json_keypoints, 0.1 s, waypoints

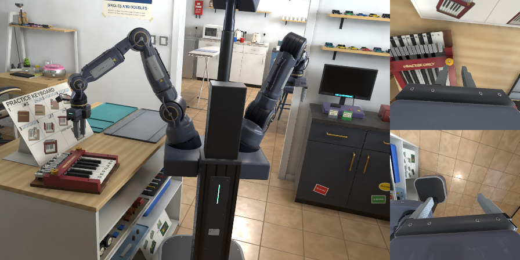R 285 -426 1108, 0 0 -100, 0 -100 0, 110. L -38 599 983, 0 0 -100, 95 -33 0, 32. Base. Camera -1402 216 1544, 93 -8 -35, -5 -100 8
{"right": {"points": [285.0, -425.8, 1228.4, 285.0, -360.8, 1108.4, 284.9, -490.8, 1108.4]}, "left": {"points": [-37.6, 598.5, 1103.2, -13.0, 590.1, 983.2, -62.5, 607.2, 983.3]}, "base": [0.0, 0.0, 0.000]}

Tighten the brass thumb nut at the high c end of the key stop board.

{"right": {"points": [285.4, -426.0, 1228.3, 285.3, -360.9, 1108.4, 285.3, -490.9, 1108.2]}, "left": {"points": [8.1, 585.9, 1113.9, 31.5, 574.8, 993.9, -15.7, 597.4, 994.0]}, "base": [-0.7, 0.2, 0.000]}
